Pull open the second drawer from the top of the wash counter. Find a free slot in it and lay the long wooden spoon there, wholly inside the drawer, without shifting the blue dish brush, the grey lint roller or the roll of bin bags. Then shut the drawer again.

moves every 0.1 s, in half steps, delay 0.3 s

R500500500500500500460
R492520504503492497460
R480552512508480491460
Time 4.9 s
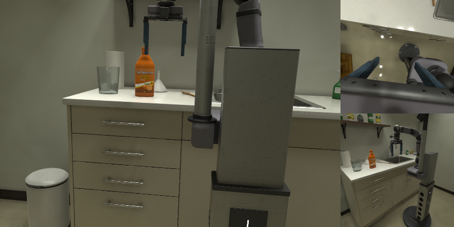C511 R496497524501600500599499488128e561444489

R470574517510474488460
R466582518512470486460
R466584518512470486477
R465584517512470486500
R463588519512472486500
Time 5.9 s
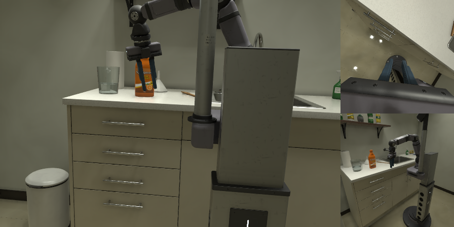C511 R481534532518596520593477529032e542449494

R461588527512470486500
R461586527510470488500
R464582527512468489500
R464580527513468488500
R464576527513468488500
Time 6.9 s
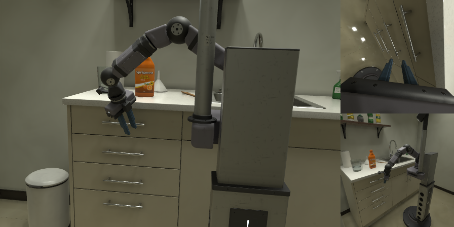C511 R461581547521583552553446565032e509475497

R471556531512468486500
R474554531512468486500
R475552529510472488500
R477548530511476491500
R483534520507484495500
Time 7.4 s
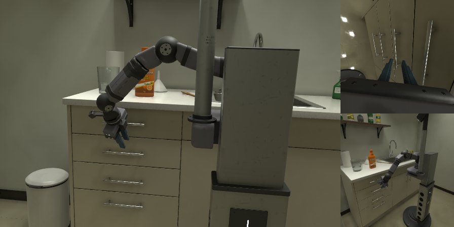C511 R454598555514574566523433570032e500492498

R494514508501492498500
R499500502
hold
hold
R501514514
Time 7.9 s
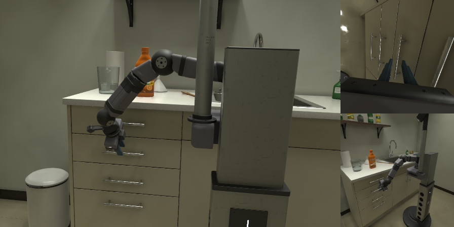C511 R449606560508570571508428569032e497503499

R505534538
R506544549
R504540542
R502524525
hold
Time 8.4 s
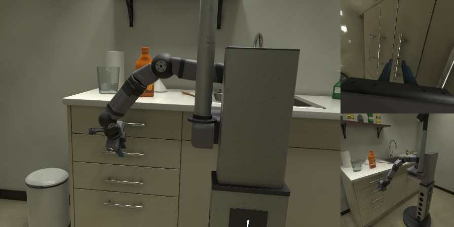C511 R450611565509570571508428569032e496506501

hold
R500500500502500501468
hold
hold
hold
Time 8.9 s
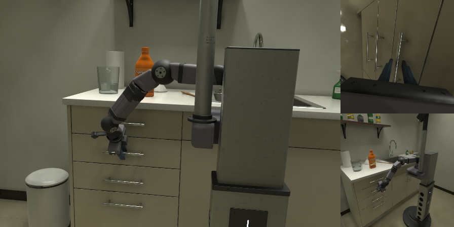C511 R451616570508570571508428569032e497511505

hold
R500498494498502499500
R498498480496502499500
R495498459492502501500
R494500440489502501500
R490500410484502500500
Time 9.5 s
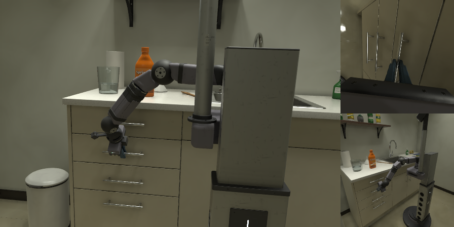C511 R451616570508570571507428569012e496511505

R487502392480502499500
R486502389477502499500
R486504386474502499500
R486504381474500499500
R485504378474500499500
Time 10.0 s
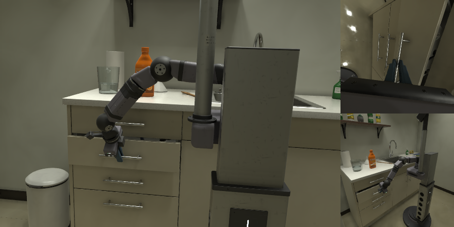C511 R449616554510577563508436576012e496508499

R485504378473500498500
R484504376472500500500
R485506378472500500500
R485506378473500498500
R484506376473500498500
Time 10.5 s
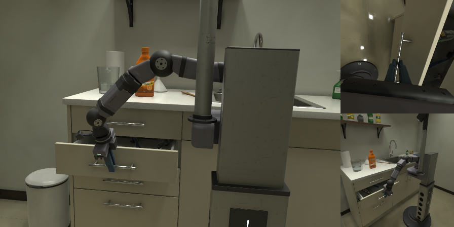C511 R446617524512588545509454588012e495503489

R485506375473500498500
R485506378474500499500
R486504383474500499500
R487504395476500501500
R490504410479500500500
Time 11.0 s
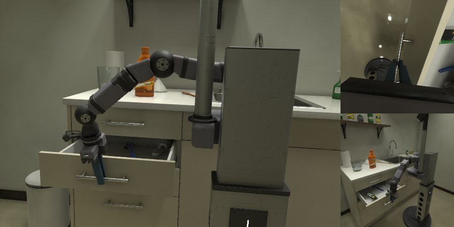C511 R442617493513596523511475596012e495504480

R490504431484500500500
R493504447487500500500
R494502466490500499500
R497502482
hold
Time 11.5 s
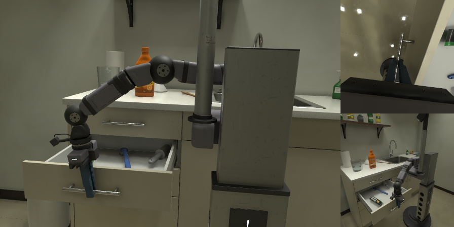C511 R439617468514599506511492599012e495509474

hold
R498502496497500500515
hold
hold
R500502500
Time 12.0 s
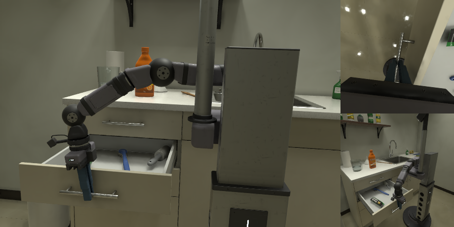C511 R439617464515599503511495599012e495510473

R499494502
R496462499
R493428499500502500500
R497404500502508501500
R503394503502514501500
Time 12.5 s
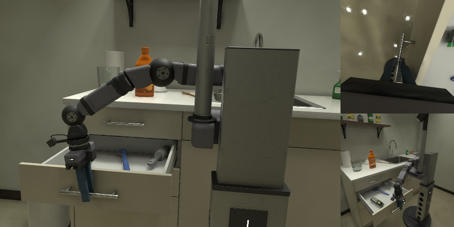C511 R439616464515599502511496599027e495510473

R506390505500516503500
R511392512502516501503
R522396524503516503500
R531402537503516503500
R541412550502516501500
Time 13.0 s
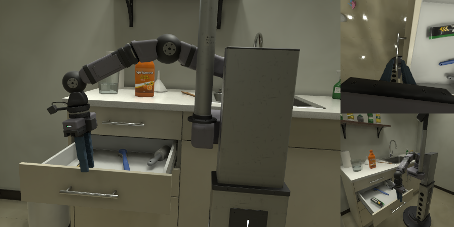C511 R438588464512599501522496598027e499492474

R547422558502516501500
R553430568502516501500
R556438571502514501500
R557442572502514501500
R559442573502514501500
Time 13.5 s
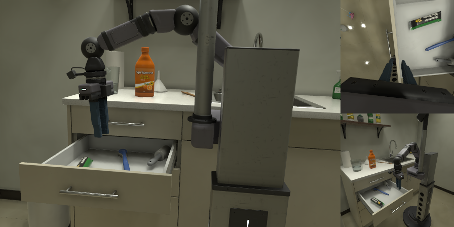C511 R449563477509600501537495593030e513469480

R557442575502514501500
R557442575503514500500
R558446577503516500500
R558452580502516501500
R558456583502516501500
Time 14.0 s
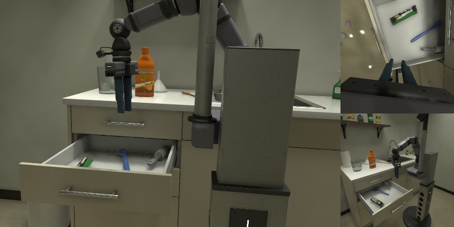C511 R465547497507600501549496587030e531454488

R557460585504514501500
R557466587504514501500
R559472589502516501500
R557476593502516501500
R556480595503516503500
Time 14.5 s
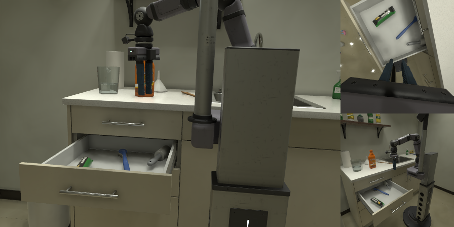C511 R481534520505600502562496579030e547447492

R555486596504516501500
R553490595504516501500
R551496598503514503500
R551500598503514503500
R551504598503514500500
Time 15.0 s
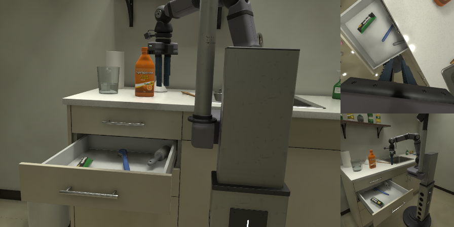C511 R497529545503600502573496568030e554446496

R550508599504514501500
R551512601503516503500
R550512599503516503500
R550512599504514501500
R548512598504514501500
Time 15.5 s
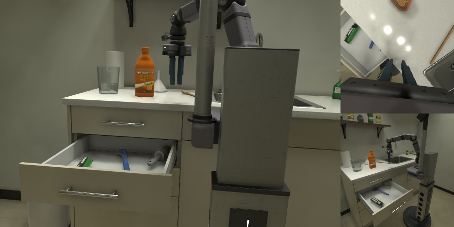C511 R510529570501600503581497558030e554448506

R548512598503514503500
R548512601503516503500
R550512599503516503500
R545512593503514503500
R539510578502510501500
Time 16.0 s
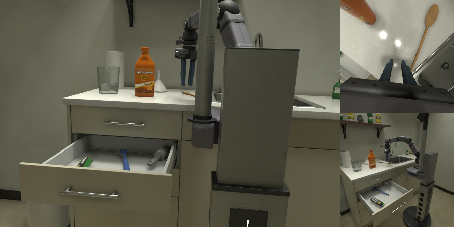C511 R525533600499600505589499545030e553456523

R529506559503508500500
R514502533
hold
hold
hold
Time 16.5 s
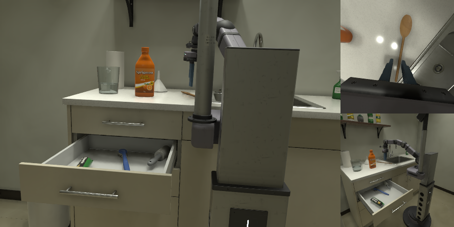C511 R536536620498600506594500535030e555471541

R500500500
hold
R502516507
R504542519500502500500
R506556521
R504552517
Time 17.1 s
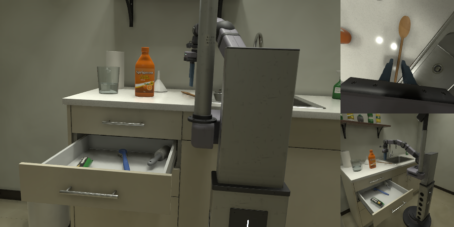C511 R536536621498600507594499535030e555471542

R502538507
R500530503
R500520503
hold
hold
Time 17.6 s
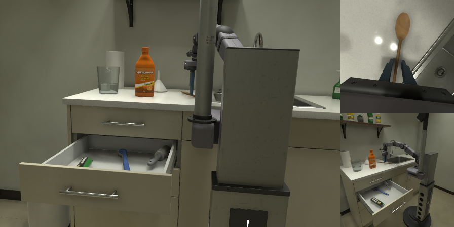C511 R537548624498600506594500534030e555476545

R501498498500500500470
hold
R500500500
hold
R498496499
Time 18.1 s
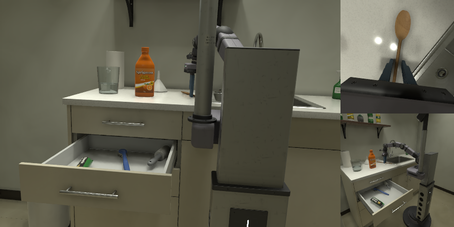C511 R537550625498600507594500534025e555476545

R500476494
R500454487
R500436482
R498436480
R499462489
R500490497
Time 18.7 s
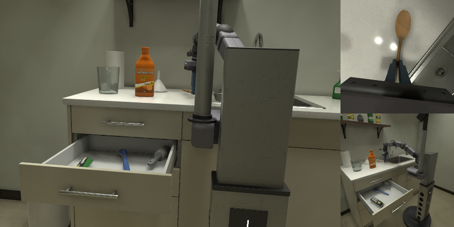C511 R537545623498600507594499534010e555474544

hold
hold
R482496466500496500500
R463494429500494500500
R453490410502492501500
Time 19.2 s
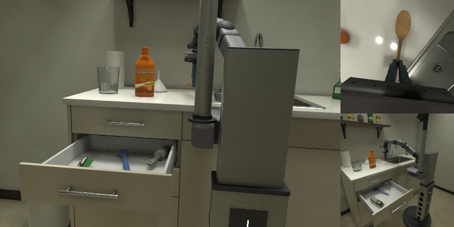C511 R537536621498600507594499534010e555471542

R452492407500490500500
R452494405497490500500
R450494401497490500500
R452494402499490502500
R452494405499490502500
